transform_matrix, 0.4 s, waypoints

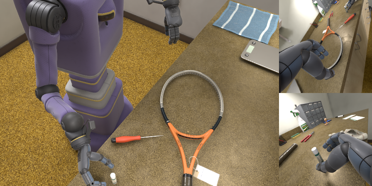R 427 -642 43, 87 -5 -49, -5 -100 2, 49, tips 16 8 106, 26 72 107, 7 72 107. L 491 -68 174, 5 -3 -100, -55 83 -5, 44, tips 17 -10 105, 26 -70 106, 7 -70 106. Camera 606 -848 777, -19 59 -78, 95 30 0
right matrix: 0.496 -0.049 0.867 0.427 -0.004 -0.998 -0.055 -0.642 0.869 0.024 -0.495 0.043; gripper: 0.049; thumb: 0.016 0.008 0.106; index: 0.026 0.072 0.107; middle: 0.007 0.072 0.107
left matrix: -0.832 -0.552 0.048 0.491 -0.554 0.832 -0.029 -0.068 -0.024 -0.050 -0.998 0.174; gripper: 0.044; thumb: 0.017 -0.010 0.105; index: 0.026 -0.070 0.106; middle: 0.007 -0.070 0.106

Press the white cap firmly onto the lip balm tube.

right matrix: 0.496 -0.049 0.867 0.389 -0.002 -0.999 -0.055 -0.641 0.868 0.025 -0.495 0.094; gripper: 0.050; thumb: 0.016 0.007 0.106; index: 0.026 0.073 0.107; middle: 0.007 0.073 0.107
left matrix: -0.832 -0.552 0.048 0.492 -0.554 0.832 -0.029 -0.068 -0.024 -0.051 -0.998 0.174
